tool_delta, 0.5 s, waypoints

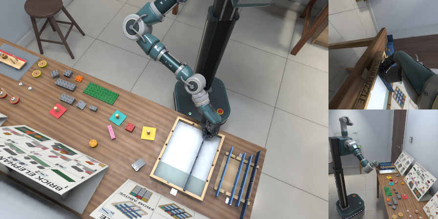R 208 875 345, -20 78 -59, 91 -6 -40, 0, tips 14 41 124, 23 54 125, 6 55 125, -10 43 56, -22 42 51. Base. Camera 901, 3 89 46, 100 -3 0

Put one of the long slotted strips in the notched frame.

R501500501500500500504t500497500i500503500m500503500r500500500l500500500 B500500500
